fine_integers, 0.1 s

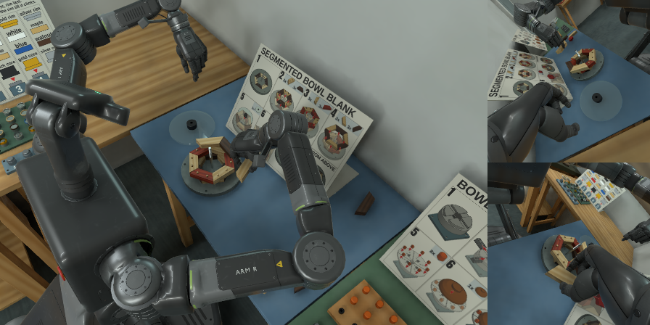R 424 -34 118, 1 -1 -100, -41 91 -1, 11, tips 15 29 124, 15 64 125, 7 45 63, -11 43 56, -22 42 51. L 487 343 161, 0 1 -100, 1 100 1, 22, tips 15 -21 124, 15 -73 125, 7 -44 74, -10 -40 66, -21 -39 59. Base. Camera 59 -530 931, 36 50 -79, 80 -59 -1
42390,-3355,11829,-6632,30646,-199,1086,1480,2879,12392,1500,6433,12541,681,4498,6263,-1051,4261,5602,-2201,4153,5069,48664,34342,16116,-133,-31379,-138,2169,1511,-2143,12448,1522,-7264,12531,650,-4360,7412,-976,-4007,6581,-2145,-3874,5929,0,0,0

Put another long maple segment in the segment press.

42344,252,11220,-7567,30440,-211,0,1608,4442,11931,1739,4898,12087,674,4518,6333,-1073,4284,5585,-2164,4151,5056,48684,34357,16246,-142,-31400,-131,2131,1530,-2205,12472,1480,-7174,12527,570,-4369,7370,-977,-4010,6551,-2099,-3886,5862,6,0,-1
